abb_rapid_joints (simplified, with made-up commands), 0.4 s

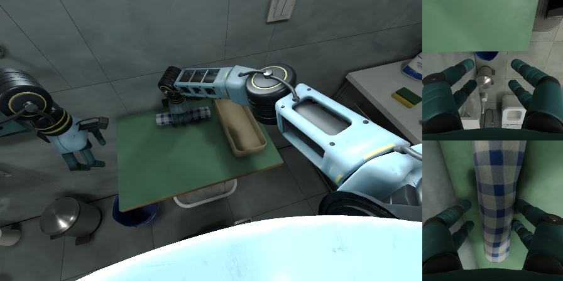R joints 79 -1 -109 44 -97 60 55, 615 -25 879, 26 -2 -97, -96 6 -26, 61, tips 19 -38 131, 19 39 131, -19 39 131, -19 -39 131. L joints 98 62 -103 119 -90 83 -124, 417 230 1022, 0 0 -100, -100 0 0, 52, tips 19 34 131, 19 -34 131, -19 -34 131, -19 34 131. Torso joints 775. Base. Camera 120 -17 1459, 50 -14 -86, -27 -96 0
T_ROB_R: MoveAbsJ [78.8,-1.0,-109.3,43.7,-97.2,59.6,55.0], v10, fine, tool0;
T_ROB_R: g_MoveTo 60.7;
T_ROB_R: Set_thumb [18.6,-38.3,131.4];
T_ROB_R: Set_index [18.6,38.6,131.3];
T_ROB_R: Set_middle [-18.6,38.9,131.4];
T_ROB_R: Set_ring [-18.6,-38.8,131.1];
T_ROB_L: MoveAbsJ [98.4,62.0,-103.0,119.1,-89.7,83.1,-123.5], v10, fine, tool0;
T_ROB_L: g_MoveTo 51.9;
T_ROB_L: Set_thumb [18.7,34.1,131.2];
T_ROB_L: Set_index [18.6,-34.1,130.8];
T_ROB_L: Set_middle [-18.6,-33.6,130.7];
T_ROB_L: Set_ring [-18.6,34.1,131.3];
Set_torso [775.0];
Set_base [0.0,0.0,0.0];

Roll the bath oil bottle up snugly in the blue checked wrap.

T_ROB_R: g_MoveTo 21.9;
T_ROB_R: Set_thumb [18.6,-18.3,131.4];
T_ROB_R: Set_index [18.6,18.3,131.4];
T_ROB_R: Set_middle [-18.6,18.5,131.5];
T_ROB_R: Set_ring [-18.6,-18.3,131.2];
T_ROB_L: Set_thumb [18.7,33.6,131.2];
T_ROB_L: Set_index [18.6,-34.2,130.8];
T_ROB_L: Set_middle [-18.6,-34.4,130.8];
T_ROB_L: Set_ring [-18.6,34.0,131.4];
